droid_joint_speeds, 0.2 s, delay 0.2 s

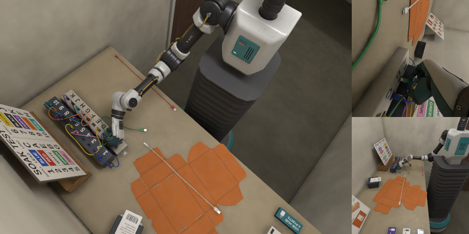R joints 13 18 80 57 -38 -116, 595 -310 880, 81 -28 -52, 31 95 -3, 0, tips 16 39 106, 19 52 108, 7 45 64, -10 43 57, -22 42 52. Torso joints 458. Base. Camera 773 62 2041, -39 -15 -91, -56 82 11

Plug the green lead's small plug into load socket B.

[0.00, -0.01, 0.00, 0.00, 0.00, 0.00, 1.00, 0.000, 0.000, 0.000, 0.000, 0.000, 0.000, 0.000, 0.000, 0.000, 0.000, 0.000, 0.000, 0.000, 0.000, 0.000, 0.000, 0.000, 0.000, 0.00]
